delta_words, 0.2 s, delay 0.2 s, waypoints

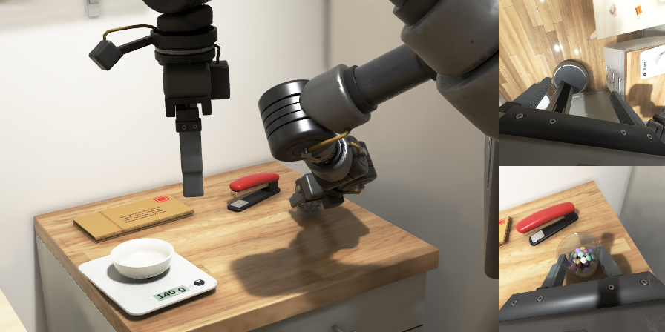R 104 667 1574, -34 60 72, 90 0 43, 56. L -72 321 859, 0 100 0, -9 0 100, 110. Camera 1573, -1 35 94, 100 3 0

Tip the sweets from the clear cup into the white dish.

R left 8 up 43 near 4 tipaway 2 ccw 7 tipright 3 close 2 L right 0 tipaway 0
